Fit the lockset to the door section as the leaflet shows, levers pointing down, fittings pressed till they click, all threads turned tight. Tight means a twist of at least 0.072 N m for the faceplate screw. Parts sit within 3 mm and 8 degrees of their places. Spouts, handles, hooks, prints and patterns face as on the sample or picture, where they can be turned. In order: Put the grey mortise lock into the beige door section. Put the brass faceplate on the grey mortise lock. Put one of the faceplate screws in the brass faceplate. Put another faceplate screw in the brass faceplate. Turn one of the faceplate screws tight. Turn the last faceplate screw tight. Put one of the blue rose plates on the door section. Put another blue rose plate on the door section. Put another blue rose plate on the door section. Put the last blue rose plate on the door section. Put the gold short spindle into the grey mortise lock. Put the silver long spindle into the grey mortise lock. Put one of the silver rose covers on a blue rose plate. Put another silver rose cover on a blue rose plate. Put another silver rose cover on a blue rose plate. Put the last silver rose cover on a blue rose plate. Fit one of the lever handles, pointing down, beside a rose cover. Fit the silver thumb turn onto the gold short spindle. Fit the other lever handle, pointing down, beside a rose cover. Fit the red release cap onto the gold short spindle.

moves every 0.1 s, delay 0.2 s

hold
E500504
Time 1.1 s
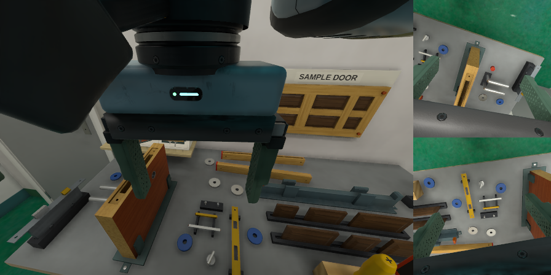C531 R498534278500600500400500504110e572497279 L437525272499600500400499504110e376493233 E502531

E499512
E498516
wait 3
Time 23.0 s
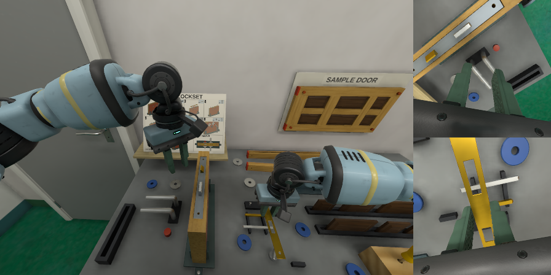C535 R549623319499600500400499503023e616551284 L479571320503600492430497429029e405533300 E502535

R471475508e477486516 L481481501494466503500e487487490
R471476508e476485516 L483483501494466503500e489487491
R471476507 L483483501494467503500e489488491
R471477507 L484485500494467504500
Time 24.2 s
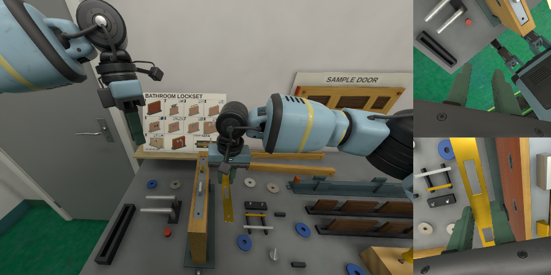C535 R513592328500600500400500503023e584536300 L459551320509597477568478430029e393519289 E502535

R491493502 L493493500495471507500
L495495500496477506500
R499498501 L497497500497484504500
L498498500498492502500
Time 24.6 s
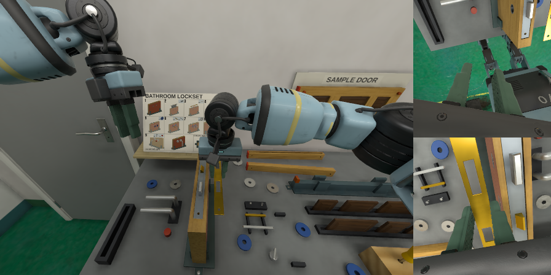C535 R509589329500600500400500503023e580535300 L456548320509596475591481463029e392517287 E502535

R500500500
L500500500
hold
R498500500
R490500501
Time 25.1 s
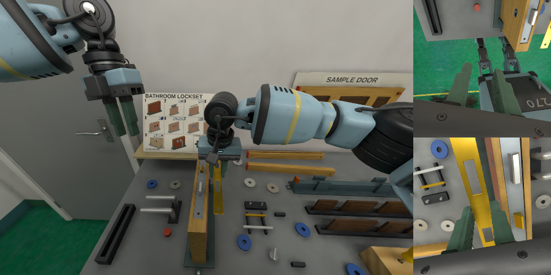C535 R509589329500600500400500503023e580535301 L455547320510596473595483473029e392516287 E502535

R480500502501501499500
R474500502
R474500502
R482503501501500500500 L500500500500499500500
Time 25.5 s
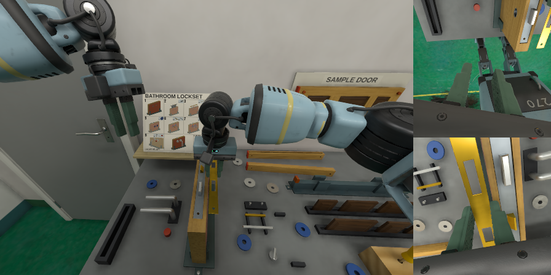C535 R504589329500600500400500504023e575535301 L455547320510596474595483473029e392516287 E502535

R490507501
R497510500
R499511500
R500511499
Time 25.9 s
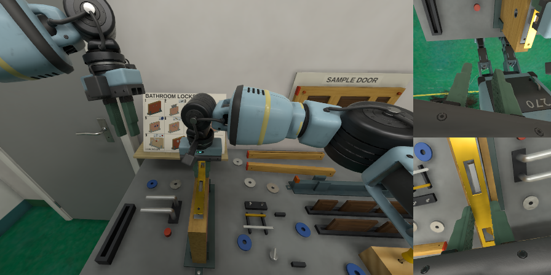C535 R496590330501600501400501504023e568536302 L455547320510596474595483473029e392516287 E502535

R500510500
R500506500
hold
hold
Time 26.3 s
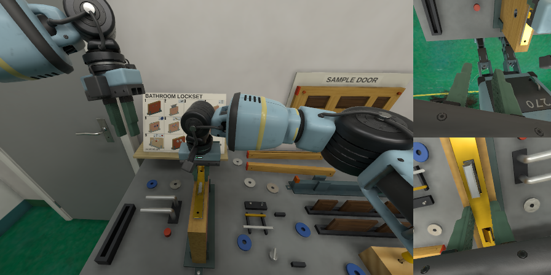C535 R496595330501600501400501504023e567538303 L455547320510596474595483473029e392516287 E502535

R500503500499500500510
R500503500500500500508
hold
hold
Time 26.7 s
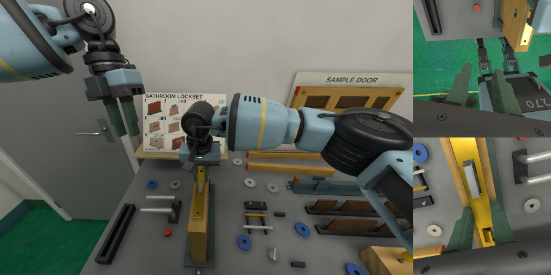C535 R496595330501600501400501504023e567538303 L455548320510596474595483473029e392516287 E502535

hold
hold
hold
R501499499
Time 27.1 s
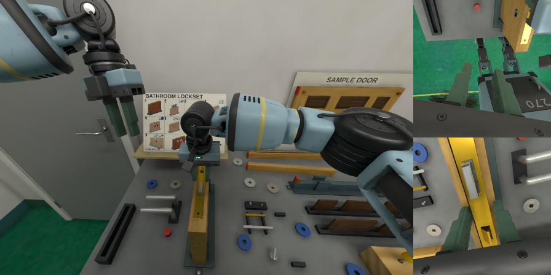C535 R496595330501600501400501504031e567538303 L455548320510596474595483473029e392516287 E502535

R502496499
R501495500
hold
hold
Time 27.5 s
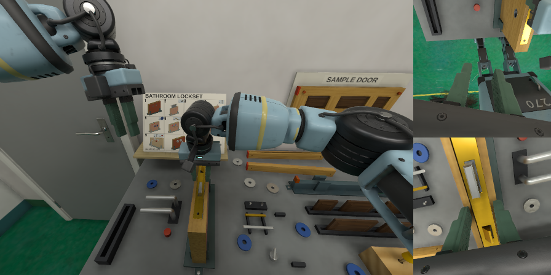C535 R496594330501600501400501504031e567538303 L455547320510596474595483473029e392516287 E502535

R500500500500500499477
hold
hold
hold
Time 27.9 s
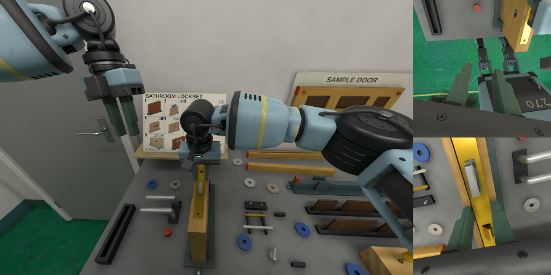C535 R496593330502600502400502504016e567537303 L455547320510596474595483473029e392516287 E502535

hold
R500504500
R500507500
R500506498
R500505497
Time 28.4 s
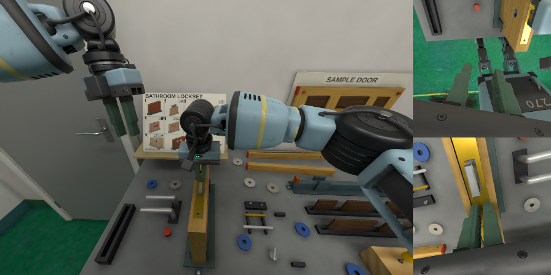C535 R496594330502600502400502504005e567538303 L455547320510596474595483473029e392516287 E502535

R498505497499500500500
hold
R500505497e501499500
R502505497
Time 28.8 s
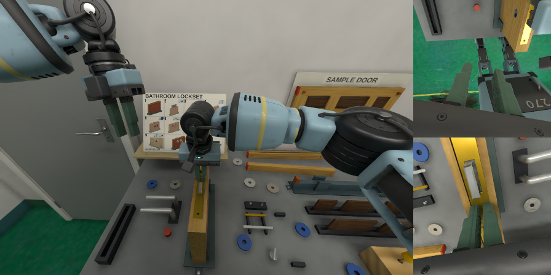C535 R496594330502600502400501505005e567538303 L455548320510596474595483473029e392516287 E502535

R503505497
hold
hold
R501505500
